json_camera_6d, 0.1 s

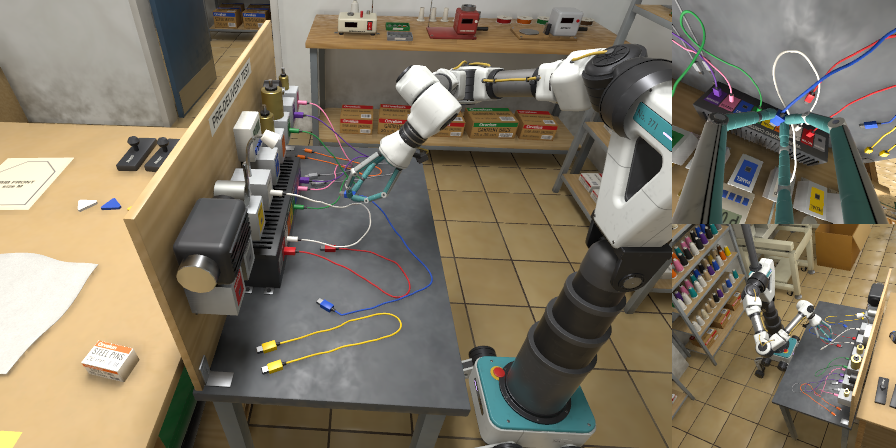R 43 -72 1015, -57 56 60, -17 63 -75, 9, tips 0 -19 199, 3 5 197, -6 4 198. Base. Camera 740, 1 -77 -64
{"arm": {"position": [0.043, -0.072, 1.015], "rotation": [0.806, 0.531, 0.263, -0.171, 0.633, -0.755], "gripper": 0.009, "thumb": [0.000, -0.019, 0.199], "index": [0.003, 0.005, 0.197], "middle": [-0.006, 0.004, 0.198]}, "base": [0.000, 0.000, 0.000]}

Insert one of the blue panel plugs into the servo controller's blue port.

{"arm": {"position": [0.022, -0.089, 1.071], "rotation": [0.810, 0.514, 0.283, -0.137, 0.635, -0.760], "gripper": 0.000, "thumb": [0.000, 0.000, 0.192], "index": [-0.006, -0.008, 0.191], "middle": [0.004, -0.012, 0.192]}, "base": [0.000, 0.000, 0.000]}
